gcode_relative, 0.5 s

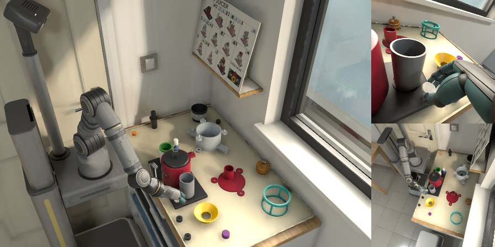R 304 -317 58, 35 33 -88, 65 -76 -3, 22, tips 13 22 104, 18 57 105, 3 57 105. Base. Camera -82 -1178 1177, 35 70 -62, 90 -45 0

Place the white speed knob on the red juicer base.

G91 G1 X-0.1 Y3.2 Z-11.9 A-0.8 B0.3 C0.0 S6.5
